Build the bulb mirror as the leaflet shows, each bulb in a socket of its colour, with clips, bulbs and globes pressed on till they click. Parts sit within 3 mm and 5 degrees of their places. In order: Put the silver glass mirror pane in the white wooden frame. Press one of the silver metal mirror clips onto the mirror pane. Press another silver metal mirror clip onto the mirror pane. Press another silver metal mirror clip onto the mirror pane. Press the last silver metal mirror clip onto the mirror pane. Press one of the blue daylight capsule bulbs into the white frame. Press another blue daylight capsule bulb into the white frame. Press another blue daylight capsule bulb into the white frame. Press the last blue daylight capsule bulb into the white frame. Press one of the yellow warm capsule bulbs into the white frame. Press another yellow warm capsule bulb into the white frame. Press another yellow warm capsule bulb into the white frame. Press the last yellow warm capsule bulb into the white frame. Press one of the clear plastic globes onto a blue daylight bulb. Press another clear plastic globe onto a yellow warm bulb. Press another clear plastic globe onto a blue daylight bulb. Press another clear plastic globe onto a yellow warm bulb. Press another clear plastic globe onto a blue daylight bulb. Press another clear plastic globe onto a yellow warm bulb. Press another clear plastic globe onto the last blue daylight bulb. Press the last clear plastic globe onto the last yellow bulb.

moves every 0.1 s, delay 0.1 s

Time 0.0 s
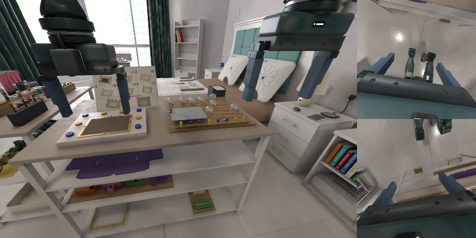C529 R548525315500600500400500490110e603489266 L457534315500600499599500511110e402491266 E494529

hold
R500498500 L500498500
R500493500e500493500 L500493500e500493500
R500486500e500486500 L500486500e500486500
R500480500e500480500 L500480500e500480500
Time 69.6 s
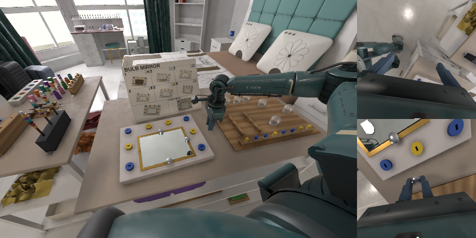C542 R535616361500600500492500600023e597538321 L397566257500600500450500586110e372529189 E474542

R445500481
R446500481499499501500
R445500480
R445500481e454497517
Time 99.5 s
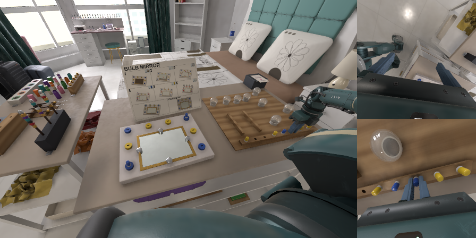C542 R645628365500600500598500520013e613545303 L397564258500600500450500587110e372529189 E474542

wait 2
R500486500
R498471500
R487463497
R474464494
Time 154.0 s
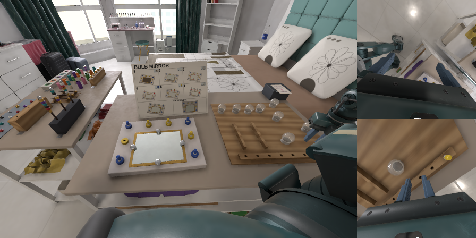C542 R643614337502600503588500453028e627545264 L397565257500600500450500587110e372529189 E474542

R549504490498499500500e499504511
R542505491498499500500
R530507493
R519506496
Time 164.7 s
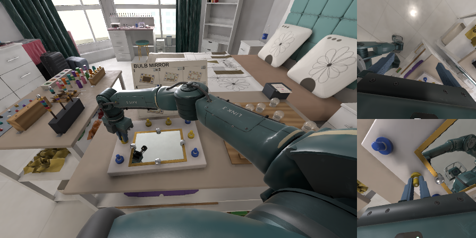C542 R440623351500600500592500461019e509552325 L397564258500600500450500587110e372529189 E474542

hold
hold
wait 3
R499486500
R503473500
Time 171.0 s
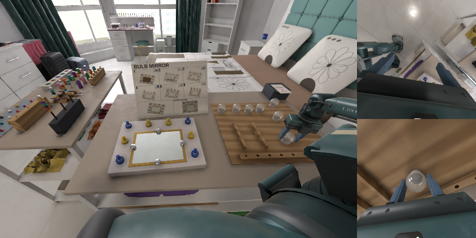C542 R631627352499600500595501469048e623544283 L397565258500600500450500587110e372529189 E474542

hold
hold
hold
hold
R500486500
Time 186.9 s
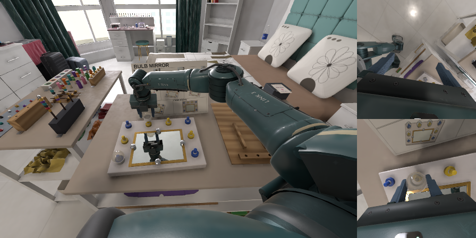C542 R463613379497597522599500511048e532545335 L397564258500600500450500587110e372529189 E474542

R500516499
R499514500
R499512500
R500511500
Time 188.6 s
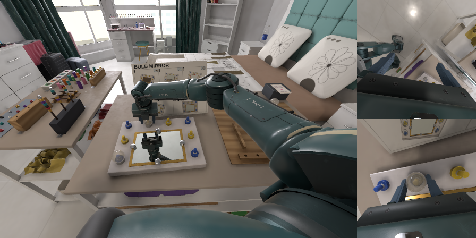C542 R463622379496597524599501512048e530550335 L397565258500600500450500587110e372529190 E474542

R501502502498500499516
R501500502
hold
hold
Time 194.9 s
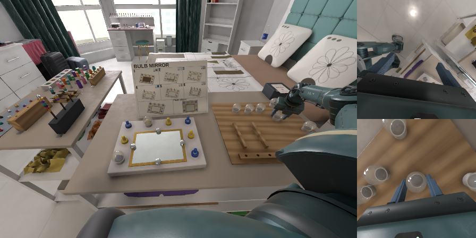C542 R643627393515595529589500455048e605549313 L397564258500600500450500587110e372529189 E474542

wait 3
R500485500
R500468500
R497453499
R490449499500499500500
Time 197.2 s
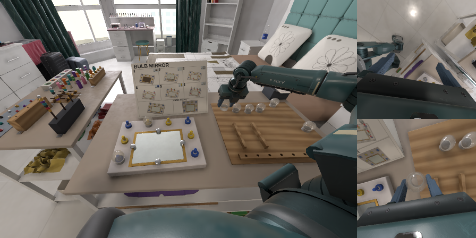C542 R556603387498595532600500506048e606540313 L397564258500600500450500587110e372529189 E474542

R441500494500489500500e472495524
R441499494500489501500e470495523
R441500494500490501500
R441500494500490500500
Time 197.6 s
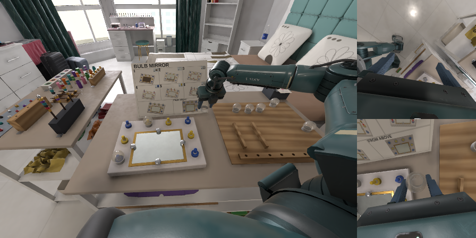C542 R531603384493595532598500521048e594538323 L397564258500600500450500587110e372529189 E474542

R440500494500489500500
R441500494500490500500
R441500494500490501500
R441500494500490500500e454497514
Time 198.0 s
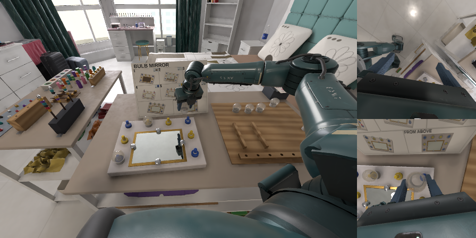C542 R506603382489595530594500535048e578537332 L397564258500600500450500587110e372529189 E474542

R441500494500489500500
R440499494500489500500
R441499494500490501500
R441500494500490501500
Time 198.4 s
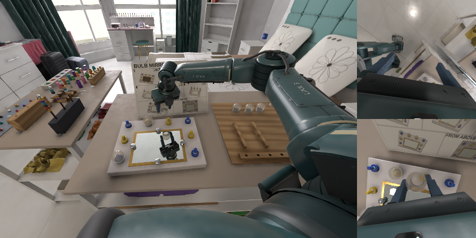C542 R481603380485595528587500549048e558537337 L397564258500600500450500587110e372529189 E474542

R441500494501490501500
R443500494501490500500
R445502494500490500500
R451504495500490500500
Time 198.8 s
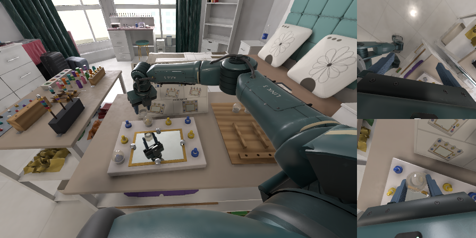C542 R456603378480595525579500562048e536540336 L397564258500600500450500587110e372529189 E474542

R462509496501493501500
R473512498501496501500
R485513500
R494511500
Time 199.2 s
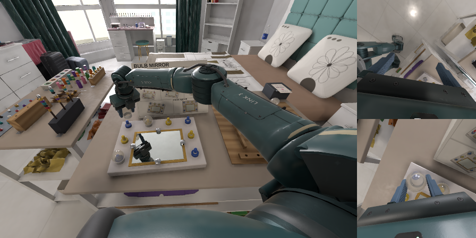C542 R439606376477595523572500570048e519544331 L397564258500600500450500587110e372529189 E474542

R499506500
hold
hold
hold
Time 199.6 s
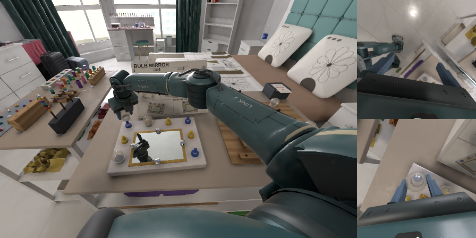C542 R438609376477595523572500570048e516546330 L397564258500600500450500587110e372529189 E474542

hold
R500500500
R500502500
R500508500
R500514500
R500517500
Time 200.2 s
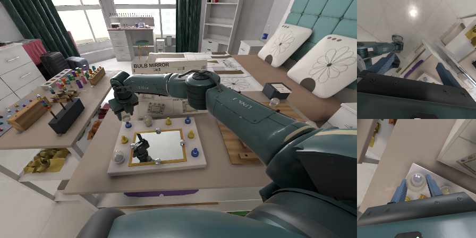C542 R438611376477595523572500570048e516546330 L397564258500600500450500587110e372529189 E474542

R500518500
R500516499
R500514499
R499512500
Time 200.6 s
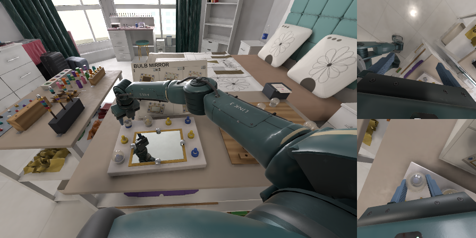C542 R438618376477595523571500570048e515550329 L397564258500600500450500587110e372529189 E474542

R500512500
R500513500
hold
hold
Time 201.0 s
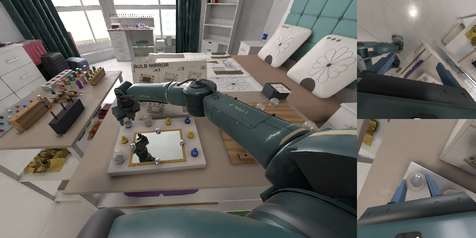C542 R437619377476594524571501570048e515551329 L397564258500600500450500587110e372529190 E474542

R500508500
R500504500
R500503500
hold
hold
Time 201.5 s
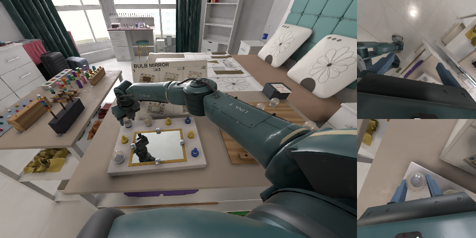C542 R438619376477594523571500570048e515551329 L397564258500600500450500587110e372529189 E474542

hold
R500504500
hold
R500505499
hold
R499505500
R499505501
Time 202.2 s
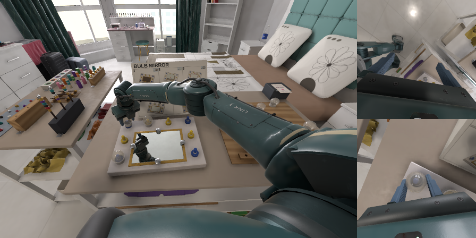C542 R438619376477594524572500570048e515551329 L397564258500600500450500587110e372529190 E474542

R500505501
R501505500
R502504500
hold
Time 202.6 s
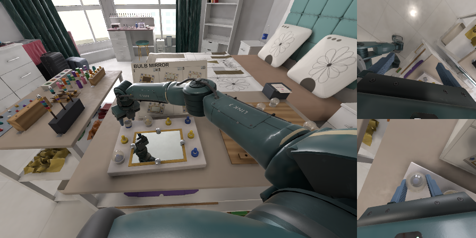C542 R438619376476594523571501570048e515551329 L397564258500600500450500587110e372529190 E474542

hold
R502505498
hold
hold
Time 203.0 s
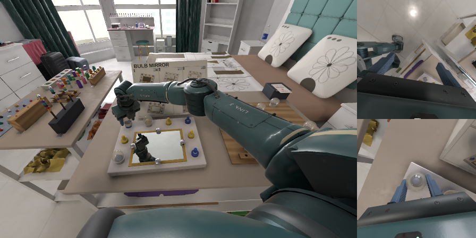C542 R438619376476594524571501570048e516551329 L397564258500600500450500587110e372529189 E474542

R501505498
hold
R500505497
R499505498
R499505499
hold
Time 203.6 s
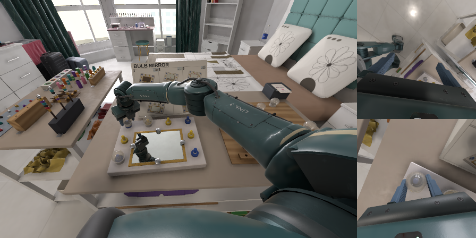C542 R437619376476594524572500570048e515551329 L397564258500600500450500587110e372529189 E474542

R498505500
hold
R499505501
R501501501
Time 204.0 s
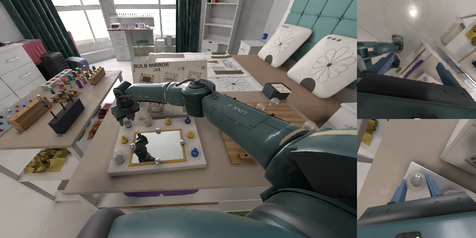C542 R437620376477595523571500570048e514552328 L397564258500600500450500587110e372529189 E474542

R501500500
R500502500
R500505500
R500506500
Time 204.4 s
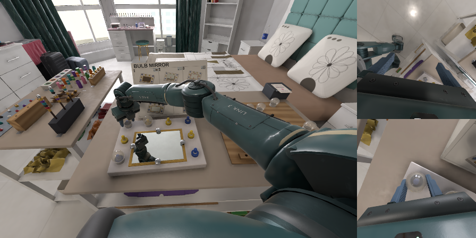C542 R437621376477595523571500570048e514552328 L397564258500600500450500587110e372529189 E474542

R500506500
R500507500
R501508500499500499500
R501509500
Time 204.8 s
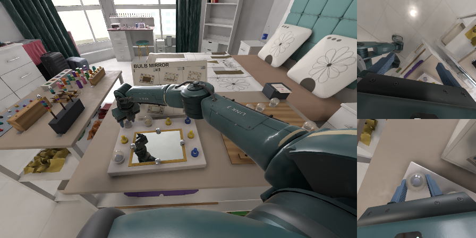C542 R437622376477594524571500570048e513553328 L397564258500600500450500587110e372529190 E474542

hold
hold
R501508499
hold
R500501501500500500500
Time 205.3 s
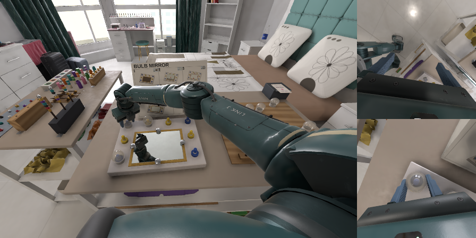C542 R437622376477594523571500570048e513553328 L397564258500600500450500587110e372529190 E474542

hold
hold
hold
hold
R500502501
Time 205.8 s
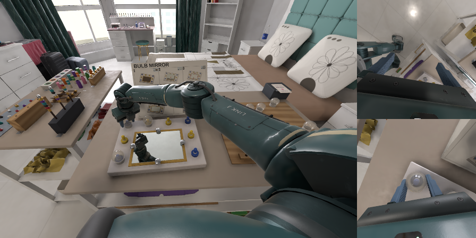C542 R437622376477594523571500570048e514553328 L397564258500600500450500587110e372529189 E474542

R500505500
R501509500
R502513500
R503517500
R503518500
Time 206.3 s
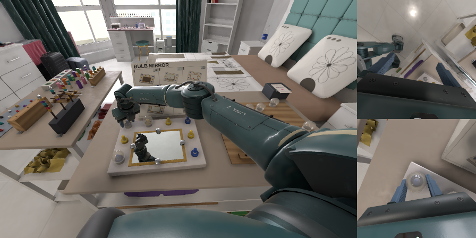C542 R437622377476594524571500570048e514553328 L397564258500600500450500587110e372529190 E474542

hold
hold
R503521499
R504524499
R504525499
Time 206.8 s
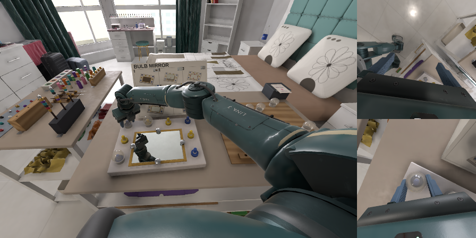C542 R437622377475594525571500570048e514553329 L397564258500600500450500587110e372529190 E474542

hold
hold
R502513500
R501503501498500497516
R500501501
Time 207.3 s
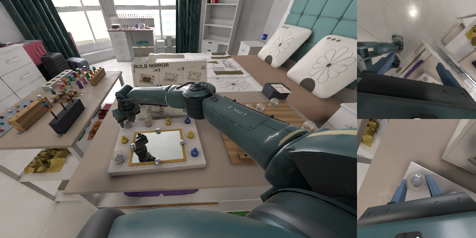C542 R437622377475594525571501570048e514553329 L397564258500600500450500587110e372529190 E474542

hold
hold
hold
hold
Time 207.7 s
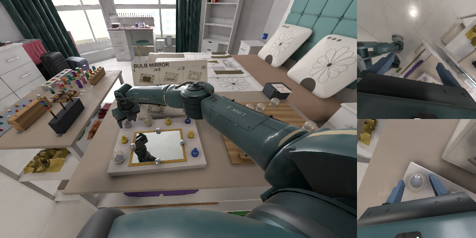C542 R437622376477594524571500570064e514553328 L397564258500600500450500587110e372529189 E474542

R500486500
R502471500
R514463500500502500500
R529466499500505500503
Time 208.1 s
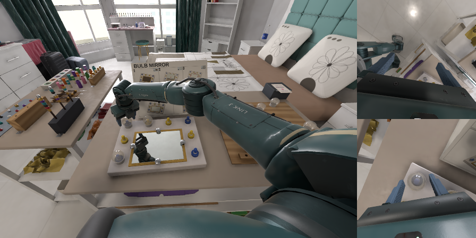C542 R437616376477594524571500570064e515550329 L397564258500600500450500587110e372529189 E474542

R544478500500508500500
R554490500500510500500
R558499500500510500500
R558500501500510500500
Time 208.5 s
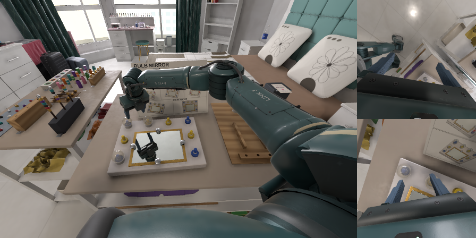C542 R454606376479594527578500562067e534542336 L397564258500600500450500587110e372529189 E474542

R559501500500511499500
R559501500501511499500
R558501500501510500500
R558501501500510500500e548494491
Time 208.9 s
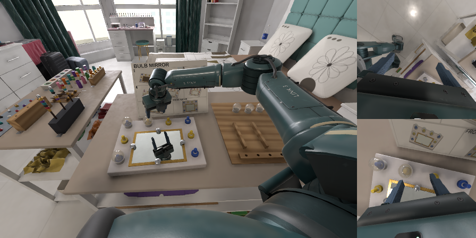C542 R478606376484594531587499550067e557539337 L397564258500600500450500587110e372529189 E474542

R558501501500511500500
R557500500500511500500
R559501500500510499500
R558500500501510499500
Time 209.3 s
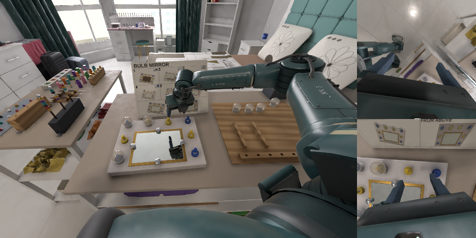C542 R503606375488593534593499535067e578538332 L397564258500600500450500587110e372529189 E474542

R558500500501510499500
R557500500501510500500
R558501501500511500500
R558501501500511500500
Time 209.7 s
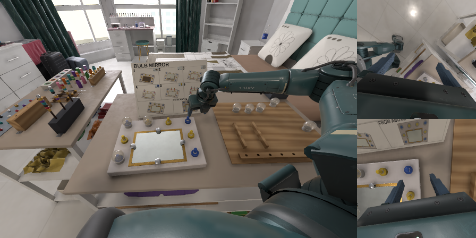C542 R527606375494593536598498522067e596539322 L397564258500600500450500587110e372529189 E474542

R558500500501510500500
R558500500501510499500
R558500500501510499500
R558500500501511500500
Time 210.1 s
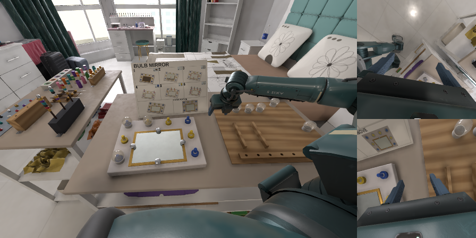C542 R552606375499593538600498506067e610541309 L397564258500600500450500587110e372529189 E474542

R559500500501511500500
R559500500501511500500
R559500500501510500500
R558500500500510500500e511503474
